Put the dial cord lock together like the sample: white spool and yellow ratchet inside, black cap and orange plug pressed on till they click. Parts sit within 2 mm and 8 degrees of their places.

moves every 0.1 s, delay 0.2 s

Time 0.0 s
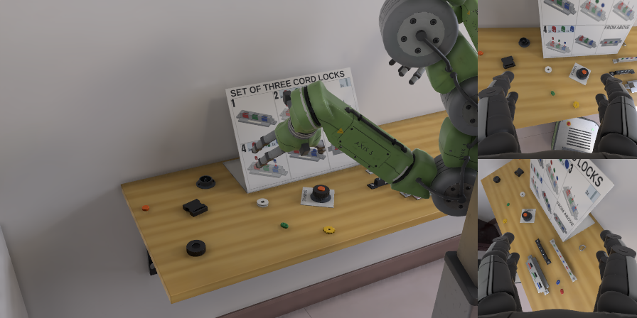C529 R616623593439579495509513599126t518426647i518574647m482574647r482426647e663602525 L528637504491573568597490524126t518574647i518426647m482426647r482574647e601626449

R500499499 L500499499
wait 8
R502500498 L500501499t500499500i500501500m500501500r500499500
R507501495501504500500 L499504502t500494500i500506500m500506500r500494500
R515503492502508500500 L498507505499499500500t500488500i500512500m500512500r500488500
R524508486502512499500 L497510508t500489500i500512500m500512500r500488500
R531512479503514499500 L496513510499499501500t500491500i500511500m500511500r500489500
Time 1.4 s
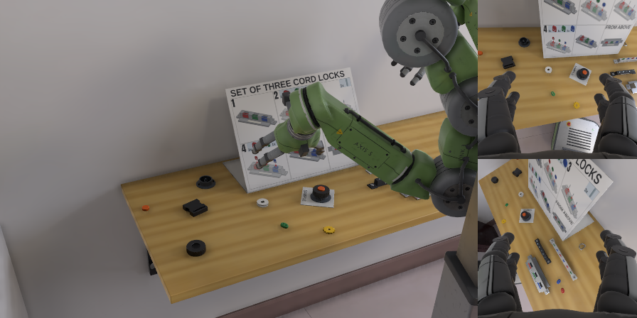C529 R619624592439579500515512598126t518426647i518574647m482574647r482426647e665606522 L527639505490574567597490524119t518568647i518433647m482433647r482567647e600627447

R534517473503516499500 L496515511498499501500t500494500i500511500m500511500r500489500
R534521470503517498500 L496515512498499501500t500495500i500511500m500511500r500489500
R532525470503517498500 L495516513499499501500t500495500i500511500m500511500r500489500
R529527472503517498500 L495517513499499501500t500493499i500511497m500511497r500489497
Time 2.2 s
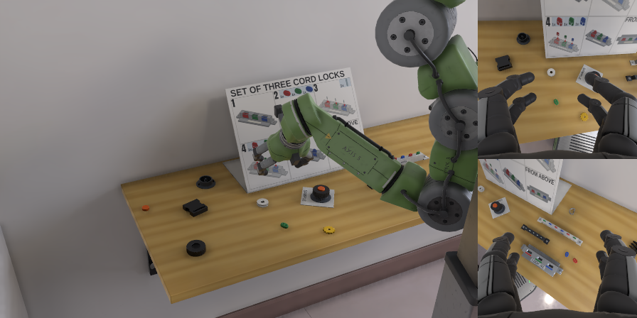C529 R645643572452580535561502580126t518426647i518574647m482574647r482426647e672633484 L523653516487577563596494528070t518548647i518462640m482462640r482538640e594630441

R514517487501510498500 L495516513498499501500t500492491i500504496m500504496r500496496
R510512491500507499500 L495516513498498500500t500490487i500503498m500503498r500497498
R505506495 L495516513498498500500t500489489i500503499m500503499r500497499
R502501498500501500500 L495516513t500491494
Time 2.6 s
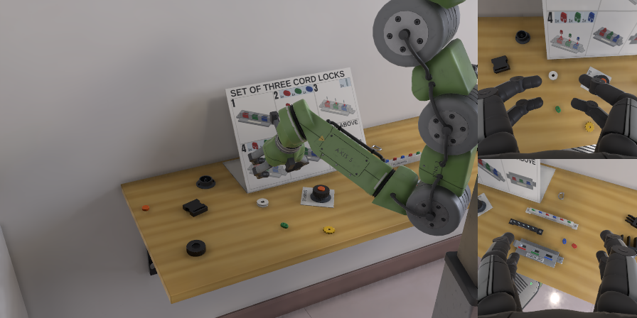C529 R652650567459581542572500569126t518426647i518574647m482574647r482426647e672636472 L520660522485578560595495530049t518536637i518471631m482471631r482529631e589632441

L495516512499499501500t500497502i500507498m500507498r500493498
L495516512498499501500t500506504i500501500m500501500r500499500
L495516513498499501500t500501499
L495516513498498501500t500498496
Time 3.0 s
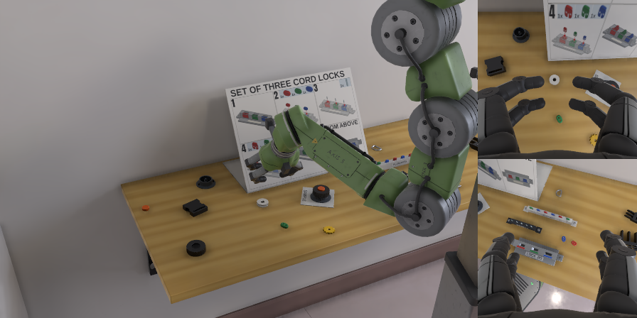C529 R653651566460581543573500568126t518426647i518574647m482574647r482426647e672636472 L518667528484580558595497531038t518530634i518476630m482476630r482524630e585634442

L495516512
L495516512499499500500t500498499
L495515513498499500500t500498500r500501500
L495515513498498501500
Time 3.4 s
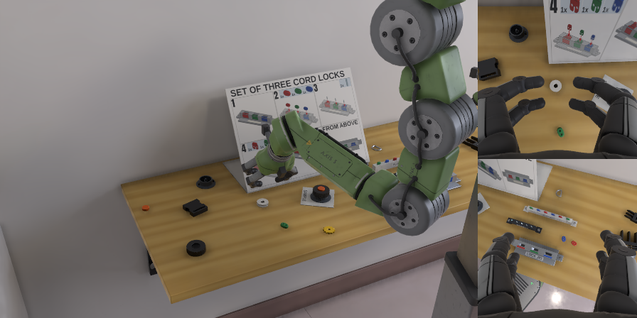C529 R653651566460581543573500568126t518426647i518574647m482574647r482426647e672636472 L516675534482581556594498533038t518528630i518474630m482474630r482526630e580635445

L496514511
L497512509499499500500
L497509507
L498506505499500500500
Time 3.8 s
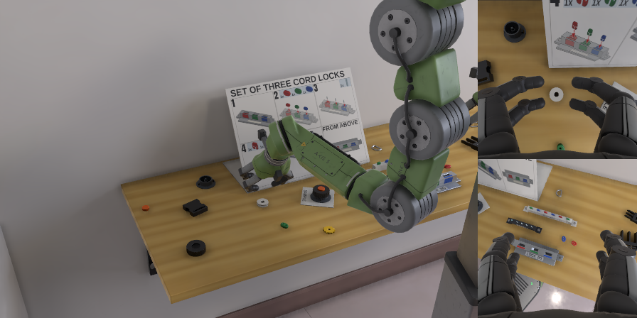C529 R653651566460581543573500568126t518426647i518574647m482574647r482426647e672636472 L514681540481582553594499535036t518526631i518474630m482474630r482527630e577636449

L499503502
L500501500
hold
hold
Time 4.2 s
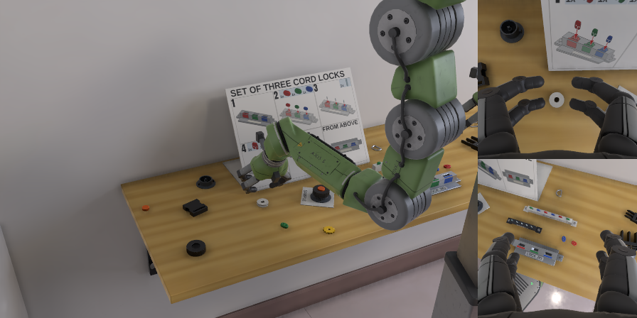C529 R653651566460581543573500568126t518426647i518574647m482574647r482426647e672636472 L513683541481583552594500535036t518526631i518474630m482474630r482527630e575636450

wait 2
L500499498
R500499498
hold
L501499499
hold
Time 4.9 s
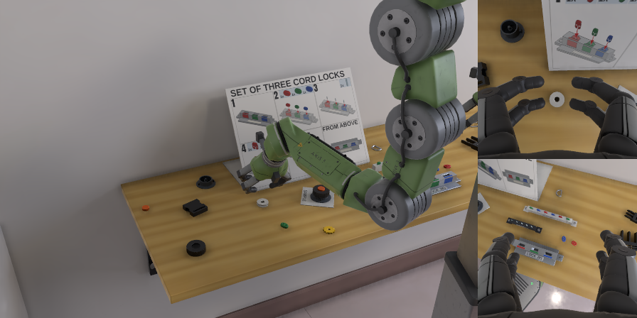C529 R652651566460581543573500568126t518426647i518574647m482574647r482426647e672636472 L513683541481583552594500535036t518526631i518474630m482474630r482527630e575636450

hold
L500506499
L500513500
L500519500
L500521501
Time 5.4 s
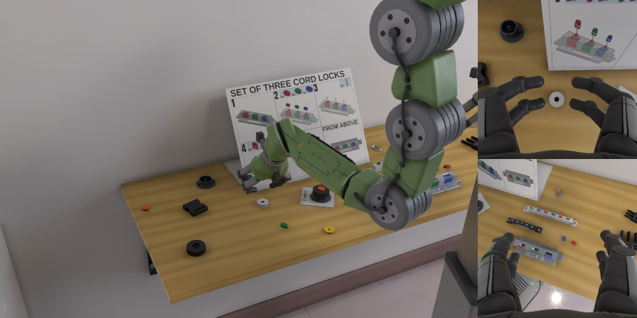C529 R652651566460581543573500568126t518426647i518574647m482574647r482426647e672636472 L513685541481583552594500535036t518526631i518474630m482474630r482527630e575636450

L500517500
L500511499
L500507499
L500505499t500497500i500503500m500503500r500497500
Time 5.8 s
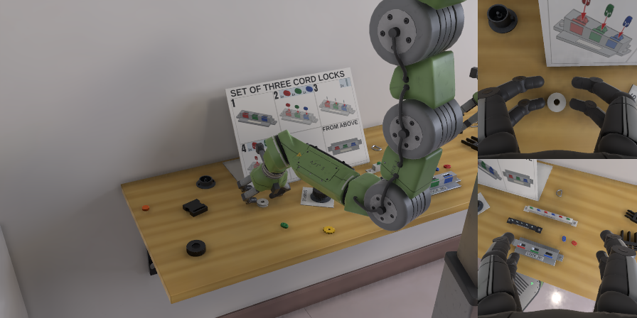C529 R652651566460581543573500568126t518426647i518574647m482574647r482426647e672636472 L513693542481583552594500535036t518526631i518474630m482474630r482527630e575636450

L501503499t500495500i500505500m500505500r500495500
L501502499
Lt500497500i500505500m500505500r500495500
Lt500498500i500505500m500500501r500500501
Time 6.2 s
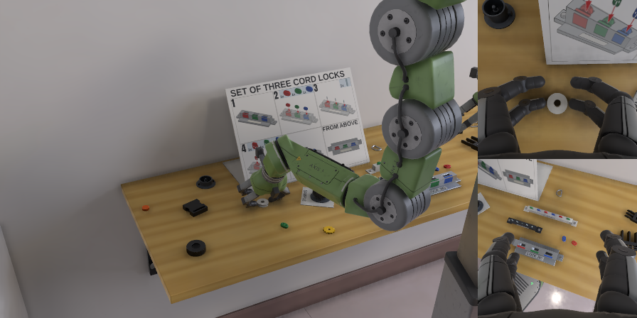C529 R652651566460581543573500568126t518426647i518574647m482574647r482426647e672636472 L513695542480583552594500535030t518523631i518477630m482477630r482524630e575636450

L500501499t500498500i500505500
Lt500497500i500505500m500499500r500501500
Lt500497500i500505500
Lt500496500i500505500
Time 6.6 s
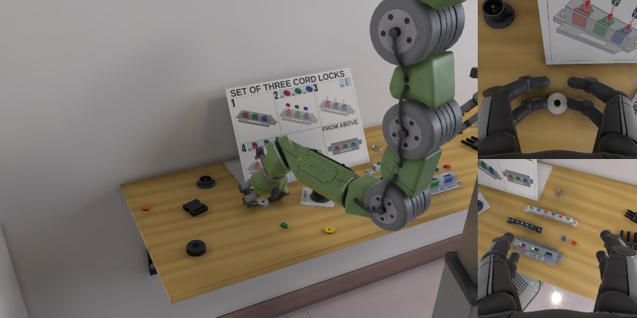C529 R653651566460581543573500568126t518426647i518574647m482574647r482426647e672636472 L513695541481583552594500535021t518520631i518483630m482478630r482523630e575636450

Li500505501
Lt500497500i500505500
Lt500497500i500505500
Lt500497500i500505500
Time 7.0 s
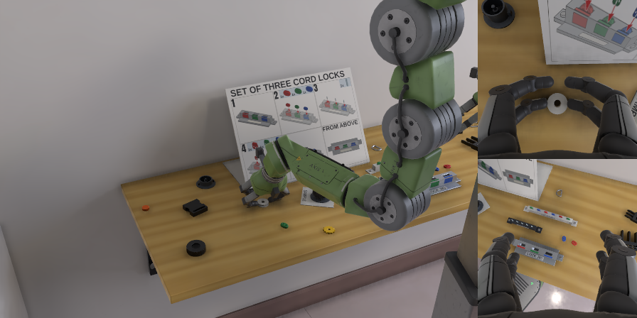C529 R653651566460581543573500568126t518426647i518574647m482574647r482426647e672636472 L513695542481583552594500535012t518516631i518488631m482478630r482523630e575636450

Lt500497500i500505500
Lt500497500
Lt500497500
Lt500497500
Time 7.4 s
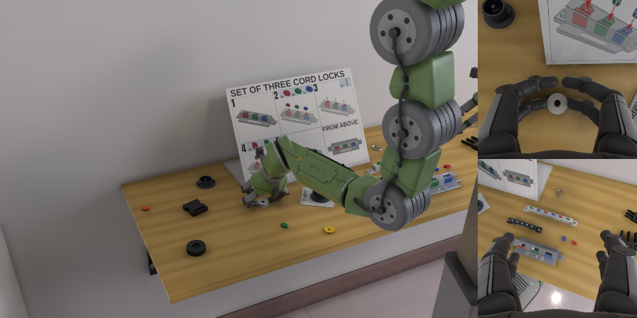C529 R653651566460581543573500568126t518426647i518574647m482574647r482426647e672636472 L513695542481583552594500535002t518512631i518494631m482478630r482523630e575636450

Lt500497500
Lt500497500
Lt500497500
Lt500497500
Lt500496500
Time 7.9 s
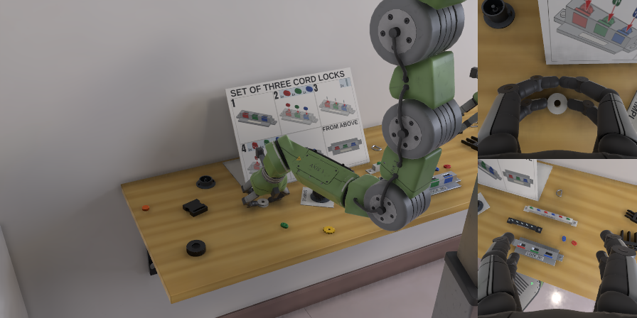C529 R653651566460581543573500568126t518426647i518574647m482574647r482426647e672636472 L513695542481583552594500535000t518508632i518494631m482478630r482523630e575636450

Lt500501499
Lt500500497i500505497m500503499r500497499
Li500505497
Lt500497498i500506497m500504499r500495499
L501499499t500498499i500503498m500502500r500498500
L501495499r500498500
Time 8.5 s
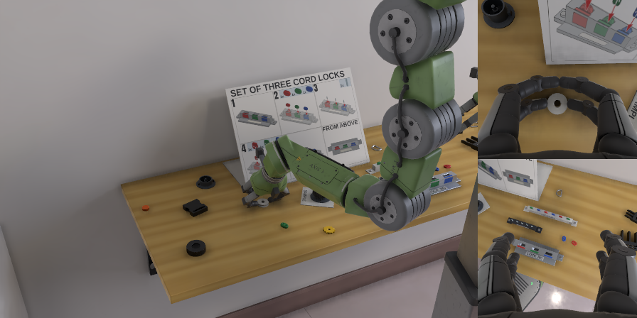C529 R652651566460581543573500568126t518426647i518574647m482574647r482426647e672636472 L513695542481583552594500535000t518509630i518496630m482478629r482522630e575636450

L500490499
L500486499
L500483500
L500482500t500499499
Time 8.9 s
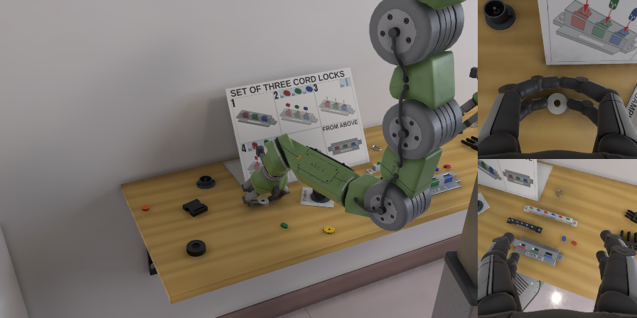C529 R652651566460581543573500568126t518426647i518574647m482574647r482426647e672636472 L513693541481583552594500535000t518508630i518496630m482478630r482522630e575636450

L500484499
L500491499i500502498
Li500502499
hold
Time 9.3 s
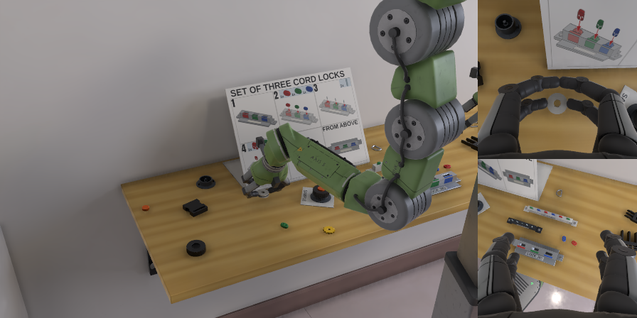C529 R652651566460581543573500568126t518426647i518574647m482574647r482426647e672636472 L513686541480583552594500535000t518509630i518496630m482478630r482522630e575636450

hold
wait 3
L498499499
L489496499500499500500
L478493498501498501500
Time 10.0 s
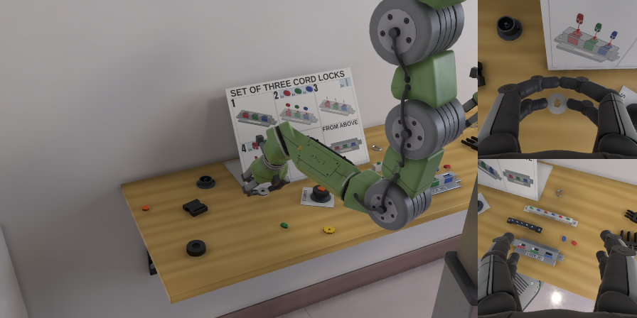C529 R652651566460581543573500568126t518426647i518574647m482574647r482426647e672636472 L513686541481583552594500535000t518509630i518496630m482478630r482522630e575636450

L467490499501497501500
L460488500501496500500
L454488504500496500500
L453491509500496500500
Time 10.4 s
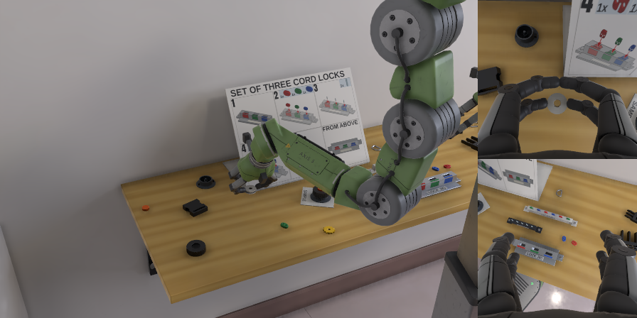C529 R653651566460581543573500568126t518426647i518574647m482574647r482426647e672636472 L500682541478582553592500539000t518509630i518496630m482478630r482522630e569636456

L454496516500495501500
L458502523499494501500
L464509530499493500500
L472514535500492500500
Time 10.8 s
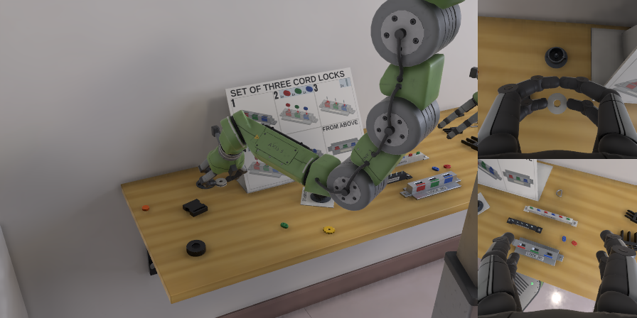C529 R652651566460581543573500568126t518426647i518574647m482574647r482426647e672636472 L480681548475583550589500545000t518509630i518496630m482478630r482522630e555633468

L484516535500492501500
L493515533500493501500
L501510527500495501500
L505505519500497501500
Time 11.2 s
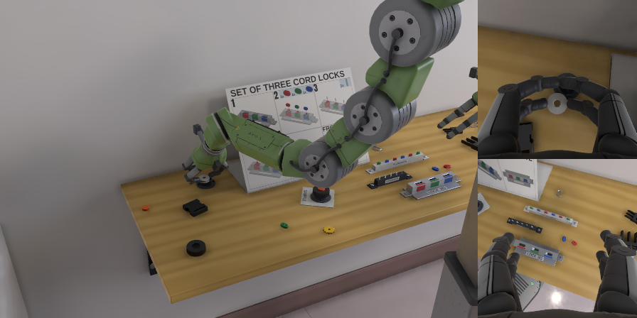C529 R652651566460581543573500568126t518426647i518574647m482574647r482426647e672636471 L470688563470583547584500555000t518509630i518496630m482478630r482522630e545628480

L506503509500498500500
hold
hold
hold
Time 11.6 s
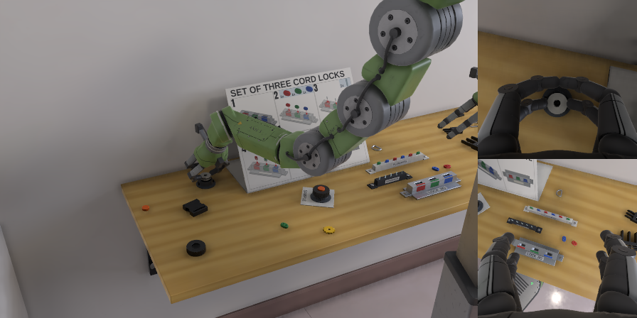C529 R652651566460581543573500568126t518426647i518574647m482574647r482426647e672636471 L471690568468583545582500558000t518509630i518496630m482478630r482522630e544626484

hold
L501499500
hold
hold
L501498499
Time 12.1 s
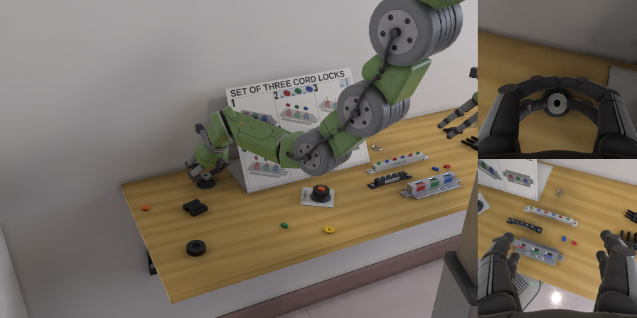C529 R652651566460581543573500568126t518426647i518574647m482574647r482426647e672636471 L471690568468583546582500557000t518509630i518496630m482478630r482522630e544626484

hold
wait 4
L500500500
L500501499
L500501499
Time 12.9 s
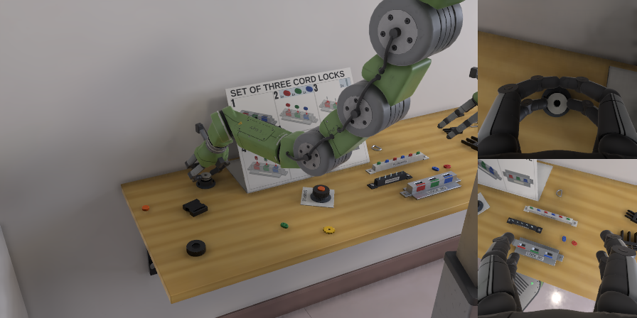C529 R652651566460581543573500568126t518426647i518574647m482574647r482426647e672636471 L471690569468583546582500557000t518509630i518496630m482478630r482522630e544626484

hold
hold
L501499499
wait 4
Lt500504500i500495500m500501500r500500499
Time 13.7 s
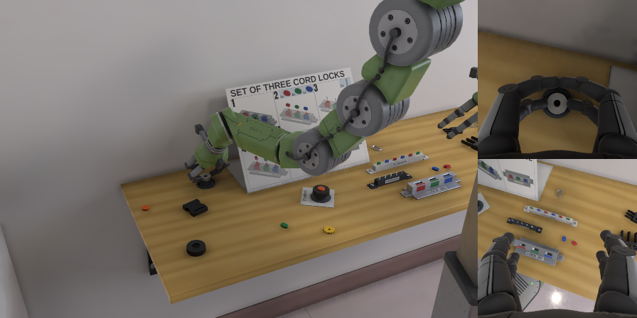C529 R652651566460581543573500568126t518426647i518574647m482574647r482426647e672636471 L471690568468583546582500557000t518509630i518496630m482478630r482522630e543626484

Lt500512501i500485501m500497500r500502500
Lt500517502i500479501m500495501r500504501
Li500482500
hold
Lt500502500m500499500r500501500
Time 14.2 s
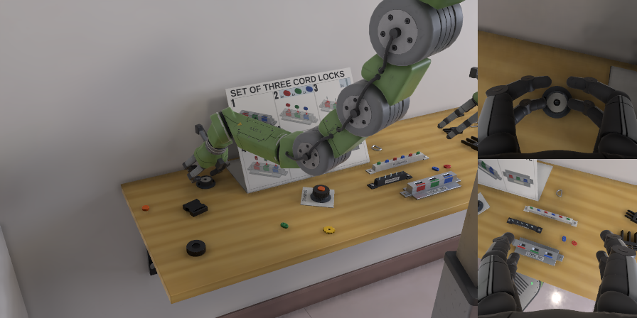C529 R652651566460581543573500568126t518426647i518574647m482574647r482426647e672636471 L471690568468583546582500557031t518524632i518478631m482474631r482525631e543626484

Lt500501499
hold
Lt500500499
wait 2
L501497499
L501492499
L501487499
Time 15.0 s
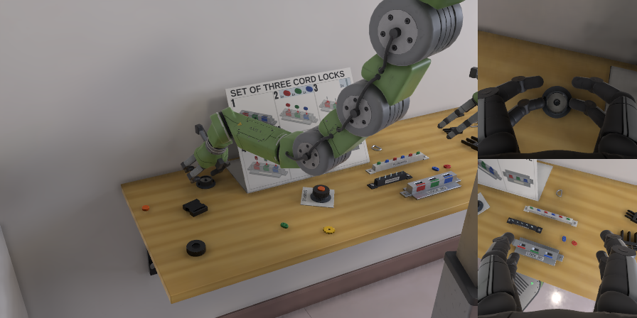C529 R652651566460581543573500568126t518426647i518574647m482574647r482426647e672636471 L471690568468583546582500557037t518527631i518473630m482474631r482526631e543626484

L501482499
L501482499
L501487500
hold
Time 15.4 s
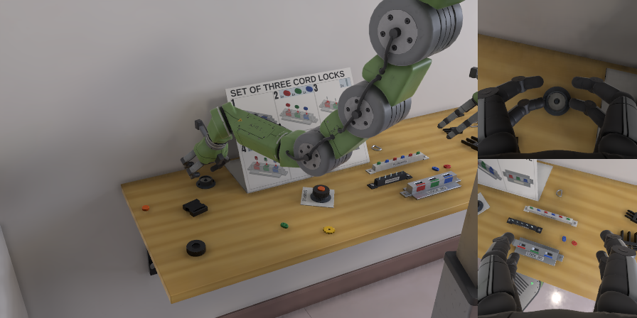C529 R652651566460581543573500568126t518426647i518574647m482574647r482426647e672636471 L471685568468583546582500557037t518527631i518473630m482474631r482526631e544626483

hold
L500498497t500499500i500501500
L500493488500501500500
L502487477500502500500
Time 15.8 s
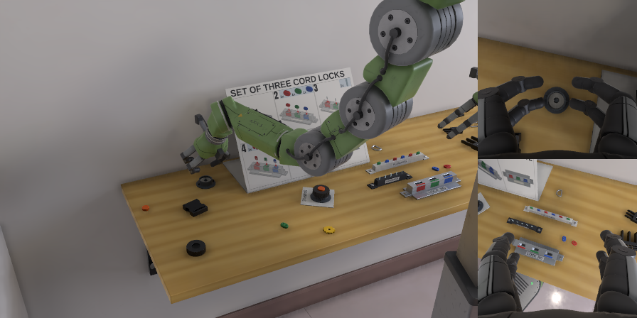C529 R652651566460581543573500568126t518426647i518574647m482574647r482426647e672636471 L471683568468583546582500557037t518527631i518473630m482474631r482526631e544626483

L508480467500503500500
L516476462500505500500e518514473
L528477464500508500500e523514473
L539479471500511500500e526511474
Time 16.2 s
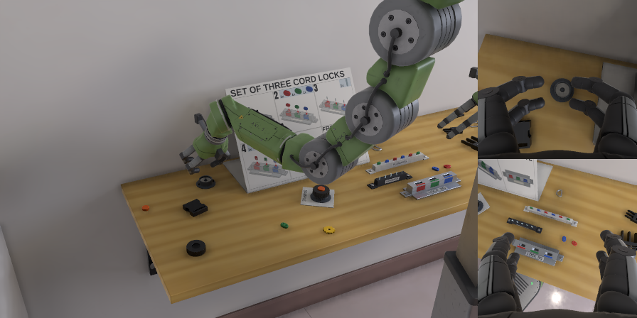C529 R652651566460581543573500568126t518426647i518574647m482574647r482426647e672637472 L473677558469583547584500554036t518526631i518474630m482474631r482526631e550630474

L548483483499512500500e526507478
L553488494499513499500e524504483
L555493504499514499500e520503487
L555496510500514499500e516502489
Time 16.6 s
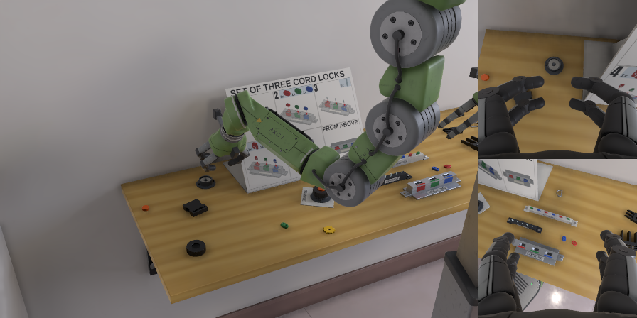C529 R652651566460581543573500568126t518426647i518574647m482574647r482426647e672637472 L491669548476583551591501541036t518526631i518474630m482474631r482526631e561634464

L555498514500513499500e513502492
L554500515499513499500
L554502514499513499500
L555503512500513499500
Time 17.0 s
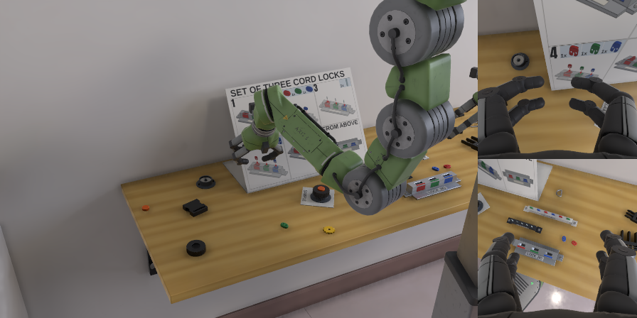C529 R652651566460581543573500568126t518426647i518574647m482574647r482426647e672637472 L514667552487584553597501522036t518526631i518474630m482474631r482526631e568635459

L555504508500513499500
L556506503500513499500
L555507496500512499500
L554508489500511499500
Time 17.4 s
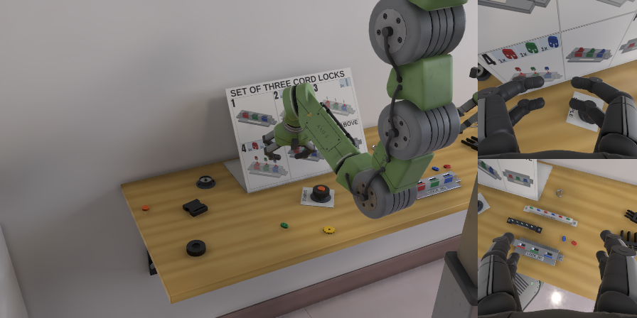C529 R652651566460581543573500568126t518426647i518574647m482574647r482426647e672637472 L538669557497584554600501504036t518526631i518474630m482474631r482526631e572635455

L553508483500510499500
L551508478500510499500
L548508473501509499500
L547509470501508499500
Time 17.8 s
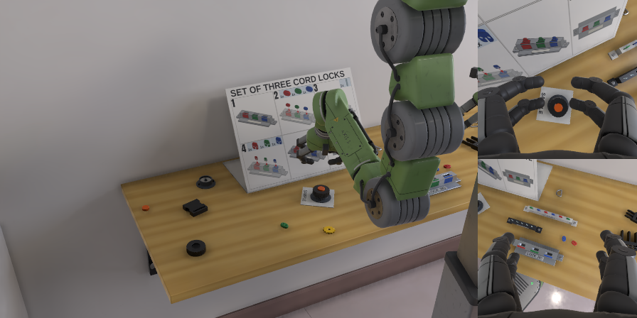C529 R653651566460581543573500568126t518426647i518574647m482574647r482426647e672637472 L561672552506585553599501489036t518526631i518474630m482474631r482526631e574634443

L545509467500508499500
L542509466500508499500
L538508467501507499500
L532506471501505499500
